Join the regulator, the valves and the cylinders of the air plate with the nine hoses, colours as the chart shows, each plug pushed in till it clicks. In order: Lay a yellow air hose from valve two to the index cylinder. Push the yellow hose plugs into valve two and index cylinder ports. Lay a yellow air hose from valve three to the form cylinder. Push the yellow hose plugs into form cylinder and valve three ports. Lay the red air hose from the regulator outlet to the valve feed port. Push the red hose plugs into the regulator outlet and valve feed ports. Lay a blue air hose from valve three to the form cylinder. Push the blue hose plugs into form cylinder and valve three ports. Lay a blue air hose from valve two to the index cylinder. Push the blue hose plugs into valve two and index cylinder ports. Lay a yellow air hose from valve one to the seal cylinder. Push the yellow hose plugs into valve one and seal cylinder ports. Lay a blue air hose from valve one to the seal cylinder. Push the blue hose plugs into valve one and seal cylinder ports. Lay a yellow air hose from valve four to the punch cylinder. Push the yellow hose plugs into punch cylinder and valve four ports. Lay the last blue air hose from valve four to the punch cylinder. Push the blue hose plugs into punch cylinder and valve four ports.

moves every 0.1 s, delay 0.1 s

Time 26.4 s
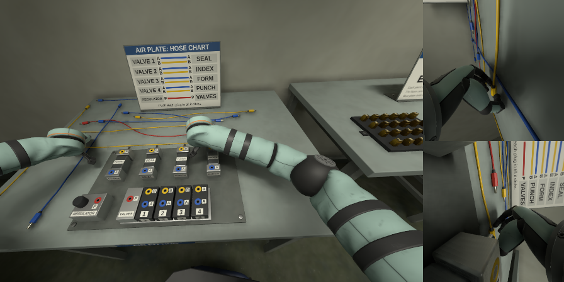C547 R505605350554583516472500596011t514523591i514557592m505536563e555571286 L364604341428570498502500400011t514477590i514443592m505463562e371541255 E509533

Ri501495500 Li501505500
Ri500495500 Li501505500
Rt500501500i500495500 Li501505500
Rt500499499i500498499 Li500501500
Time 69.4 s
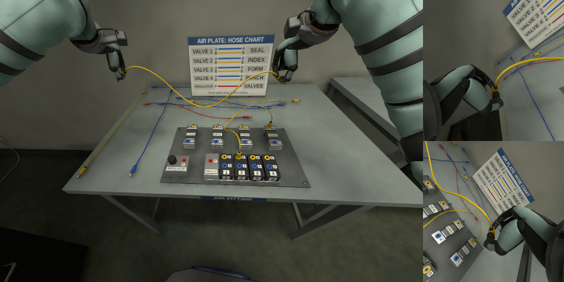C547 R545542342503600496487504599003t515527590i516548592m506538553e591543282 L433542357495599511523512403003t515473590i515452592m506462553e390530282 E509533

R499501495500500504500 L507501499501499496500
R497504490499499509500 L514503499502498492500
R496506486498499514500 L520504499503498489500
R494507484498499516500 L524505499504497486500
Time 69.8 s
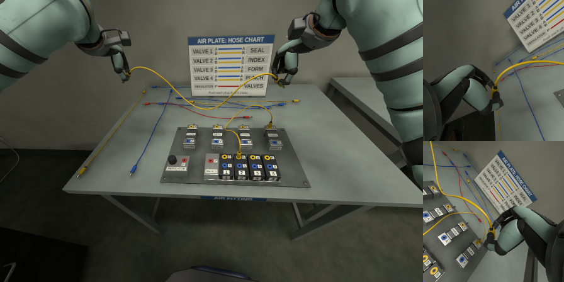C547 R543543339494600495486504599003t515527590i516548592m506538553e593545281 L437543357502599513525512404003t515473590i515452592m506462553e390531282 E509533

R493508483498498518500t502507497 L527507499505497484500
R493509482497498519500 L527508499505497483500
R493510482497498518500t501508497i501492496e507533492 L527508499505496483500
R493510482498498518500t501510496i501491495e504535492 L527508499504496483500
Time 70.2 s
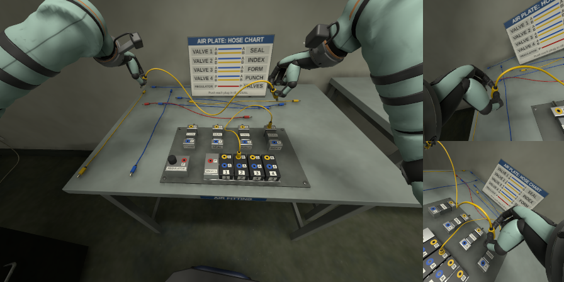C547 R539547332468594492483503598003t516527590i516548592m506538553e598555278 L449547358525595520533511406003t515473590i515452592m506462553e390534283 E509533

R493510482498499519500t501511495i502490494e503536490 L528509500504497483500
R492510482497499519500t501512493i502489493 L527509500505497484500
R492510482497498518500t501513493i501487492 L528508499505497484500
R492512482497498518500t502513493i498486491 L528509499505497483500
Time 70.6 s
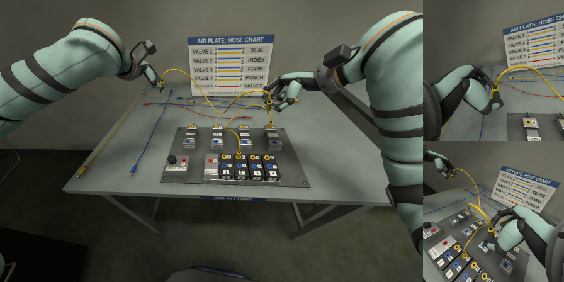C547 R535552324443581488480500598001t515529590i521548592m506538553e600570273 L462551358546584528540508409003t515473590i515452592m506462553e391539285 E509533

R493520484498498517500t503511495i497488492 L527509499505496483500
R493530486498498515500t503509496i499489493e486551478 L527512499504496484500
R496539491499499509500t503508496i500490494e483549476 L524522499504497486500
R499543496499500504500t502505498i499493496e485540476 L519533499504498488500
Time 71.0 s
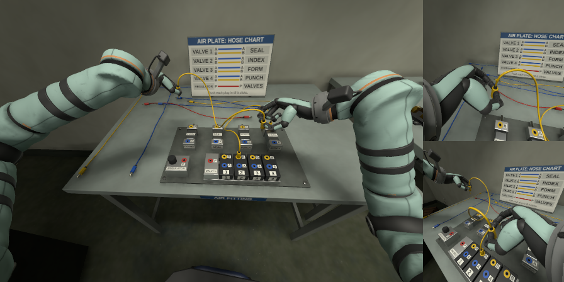C547 R531563318426565485478498598002t515529590i517548592m506538553e598589265 L474556359563568536547503412003t515473590i515452592m506462553e393546288 E509533

R499539498e488530479 L511539499502499493500
R499532499t501508497e489522483 L503540499
R500526499t501509495i502491495e491517486 L500535498
R500520498t500507497i501494497e493513489 L500529498
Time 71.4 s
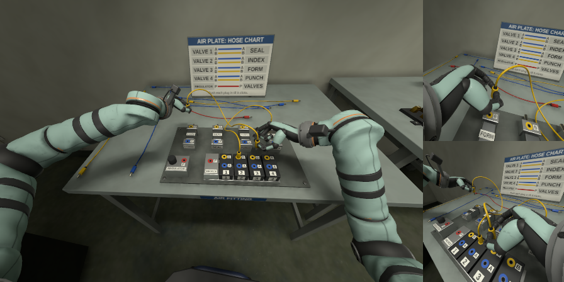C547 R531579318424563484478498598003t517528590i515548592m506538553e592604255 L478574359568562539548501412003t515473590i515452592m506462553e394558289 E509533

R500511498 L500524499
L500519499
L500510499
hold
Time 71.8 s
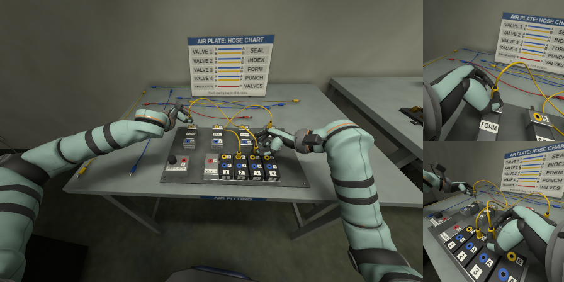C547 R531584318425564484478498598003t516528590i515548592m506538553e591607252 L478584359568562539548501412003t515473590i515452592m506462553e394564287 E509533

hold
hold
hold
hold
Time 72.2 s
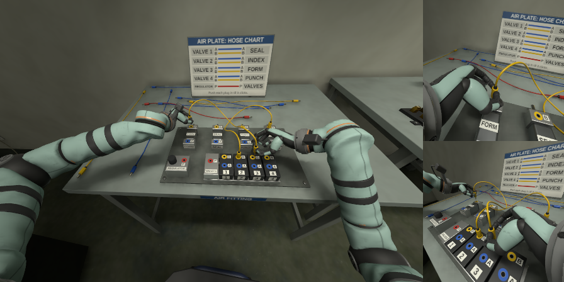C546 R531584318425564484478499598003t516528590i515548592m506538553e591607252 L478584359568562539548501412003t515473590i515452592m506462553e394565287 E509533

hold
R500499500 L500498499
hold
hold
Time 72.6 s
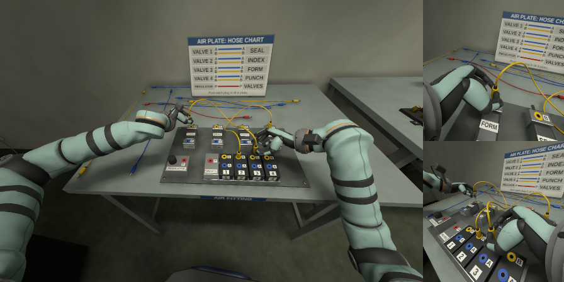C547 R531584318425564484478499598003t516528590i515548592m506538553e591607252 L478584359568562539548501412003t515473590i515452592m506462553e394565287 E509533

hold
R499501498502500506500 L499501499503500499500
R498505498504500512500 L499504498504500498500
R499505498503500509500 L499505498
R500504499 L500504499501500499500
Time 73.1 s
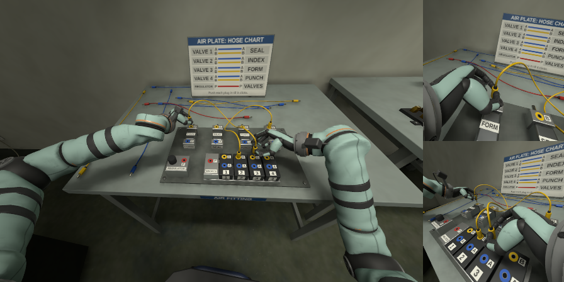C547 R530585318419557486478494597003t516528590i515548592m506538553e587611249 L478585359569560540548503413003t515473590i515452592m506462553e393567286 E509533

R500504499 L500504499
R500505499 L500504499
R500505499 L500504499
R500504499 L500504499
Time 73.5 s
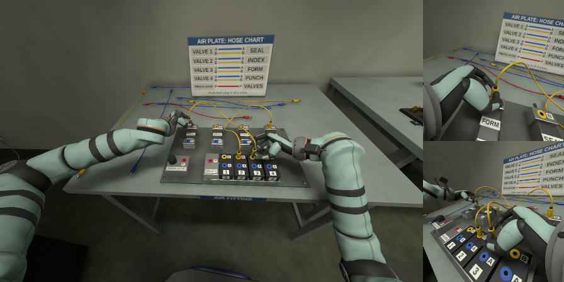C547 R530587318418555486479493597003t516528590i515548592m506538553e586613247 L478588359570559541548504413003t515473590i515452592m506462553e393569286 E509533

hold
Rt499508497i501492496 Lt501493497i502507495
Rt500509496i502491495 Lt501492497i502509495
Rt500511495i502490494 Lt501490496i502510494
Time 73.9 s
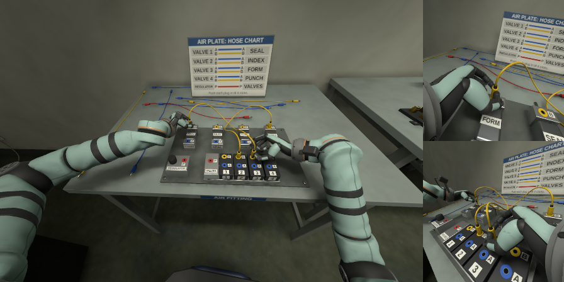C546 R530589318418555486479492597003t517528590i515548592m506538553e585614247 L478589360570559541548504413003t516473590i515452592m506462553e394570286 E509533

Rt500512494i503489493 Lt501489495i502511493
R501500499t500513493i503487492 Lt501487494i502512492
Rt500514493
hold
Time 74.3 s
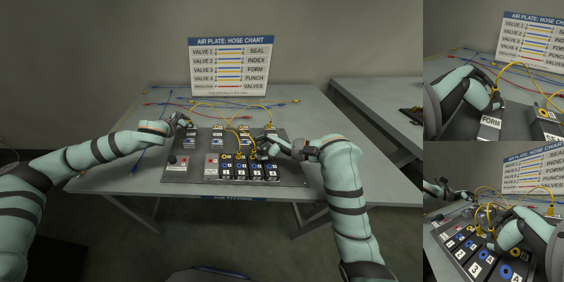C546 R530589318418555486479492597003t517528590i515548592m506538553e585614246 L478589360570559541548504413003t516473590i515452591m506462553e394570286 E509533

L501500498
R500502499 L501502499
R500505500e494503499 L501504499
R500506500e493504498 L501506499
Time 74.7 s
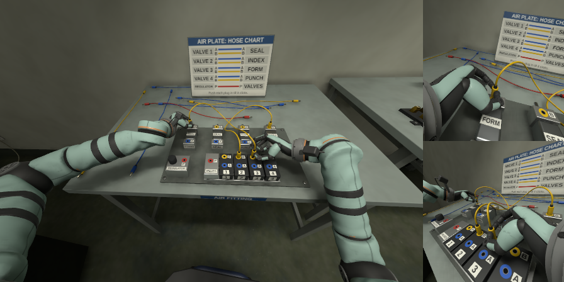C546 R530589318418555486479492597002t517528590i515548592m506538553e585614246 L478589360570559541548504413003t516473590i515452591m506462553e394570286 E509533

R500505500 L501507500
R500505500
hold
hold
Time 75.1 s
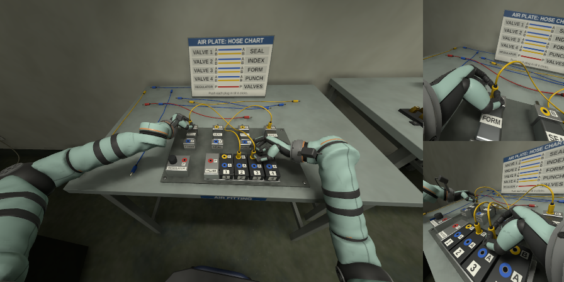C546 R530590319418555486479492597002t518528590i515548592m506538553e584615246 L478591360570559541548504413002t517472590i515452591m506462553e394571286 E509533

hold
hold
R500501500t498512494i503488493 L501501499t498489495i502512493
R500499500t499506497i501494497 L501499499t499495498i501506497
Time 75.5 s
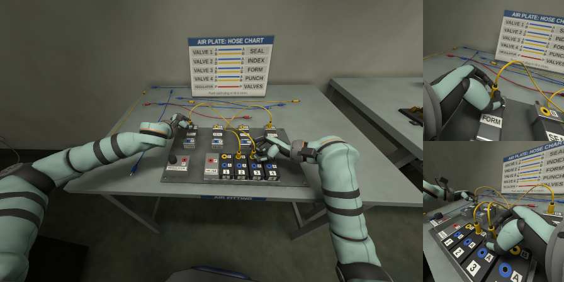C546 R530590319418555486479492597002t518528590i515548592m506538553e584615246 L478591360570559541548504413002t517472590i515452591m506462553e394571286 E509533

R500499499t500499500i500500501 Lt500501500i499500500
R500499499i500501500 L501498500i499499500
R500496499t500498500i500502500 L501496499t500502500i499498500
R500493499500500499500t500498500i500503500 L500493499t500502500i500498500
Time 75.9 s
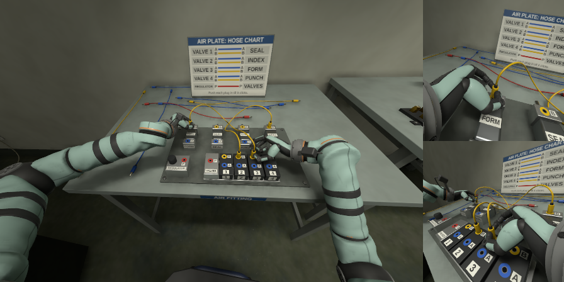C546 R530590318418556486479493597004t518526590i515549592m506538553e584615246 L478590360570559541548504412004t517474590i515451591m506462553e394570286 E509533

R500491499500500498500i500502500 L500490499
R500491498501500498500t500499500 L500490498
R500492498501500498500i500501500 L500491498i500498500m500500502
R500493499t498501500i499502500m500499504 L500493499t499499500m500500505
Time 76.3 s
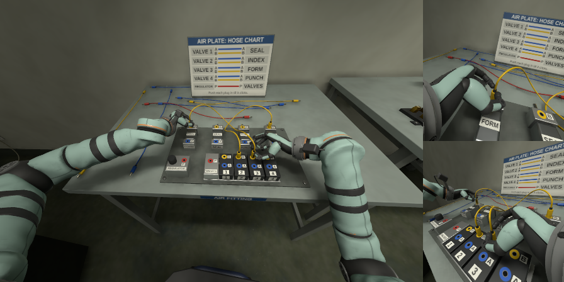C546 R530587318419558487479493597007t518525590i515551592m506538553e586613247 L478587359570559541548504413007t517476590i515449591m506462553e394569286 E509533

R500495499500500499500m500498506 Lt498499500i499498500m500502506
Rt498501500m500499506 Lm500501506
Rm500500505 Lm500500505
Rt499500500m500501504
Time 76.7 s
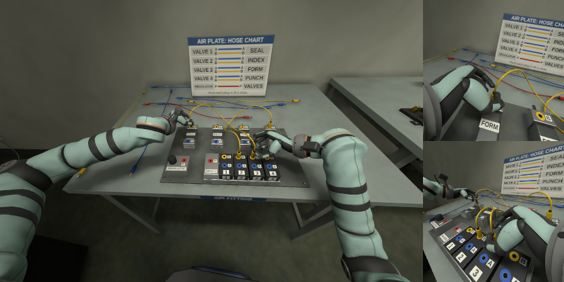C547 R530586318420559487478493597007t516525590i515553592m506536559e587612249 L478586360570559541548504413007t516475590i515447591m506464560e394568286 E509533

hold
L501498499t499500500
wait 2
R501499499t500502500i501497499 L500499498t500498500i500503500
Rt500504500i501494500 L500499497t500495500i501505500
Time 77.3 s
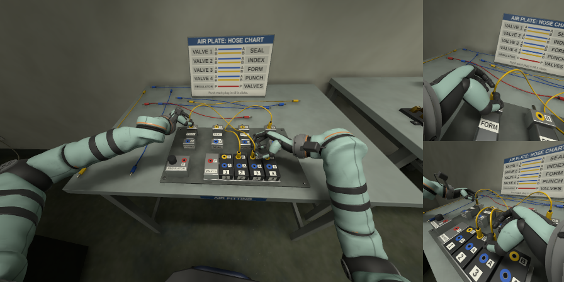C546 R530586318420559487478493597007t515525590i515553592m506537562e587612249 L478586360570559541548504413007t515475590i515447592m506463562e394568286 E509533

R501499499
Ri500495500 Li501505500
Rt499502500i500495499 Lt500498500i500505500
Rt500502500i501495499 Lt500498500i500505500
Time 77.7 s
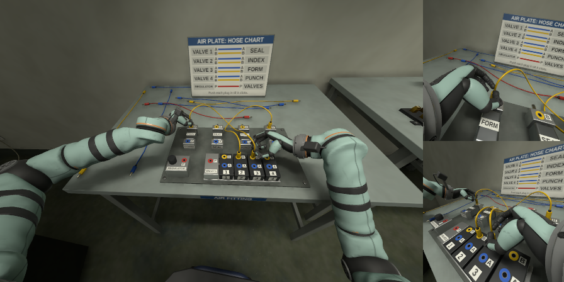C546 R530586318420559487478493597001t515529590i515548592m506537562e587612249 L478586359570559541548504413000t515471590i516452592m506463562e394568286 E509533

Rt500503500i501495499 Lt500497501i500503500
R500499498t500500499i500499499 Lt500499499i500503498
R501501498t500504497i500495497m500500499 L500501499t500495498i501506497m500500498
R501502498t500508496i501493496m500500497 L500502498t501492496i502508495m500500497
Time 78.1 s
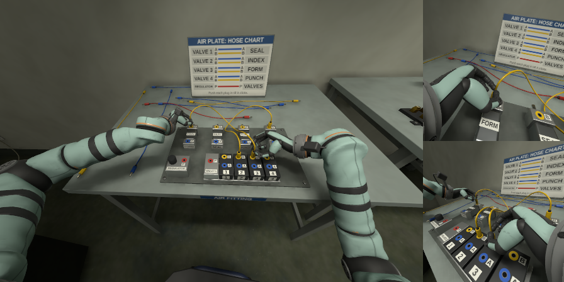C546 R530586318420559487478493597000t515529591i516545592m506537562e587612249 L478586359570559541548504413000t515470591i516455592m506463562e394568286 E509533

R500504499t501509496i502492496 L500504499i502508495e501500501
R500506500m500500497 L501506500i501509495m500500497
R500508501m500500497 L501507501t500492496
R500509502 L501509502i498507496m500500497
